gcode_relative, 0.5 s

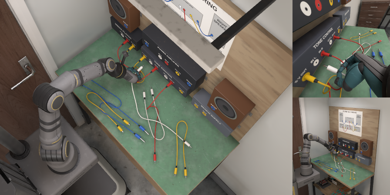R 557 62 120, 64 29 -72, -2 -92 -39, 0, tips 14 29 91, 16 41 92, 5 39 52. Base. Camera 86 -510 1593, 26 28 -92, 73 -68 0

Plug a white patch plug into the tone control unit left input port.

G91 G1 X17.2 Y-2.7 Z-3.5 A0.6 B0.9 C-0.8 S0.0
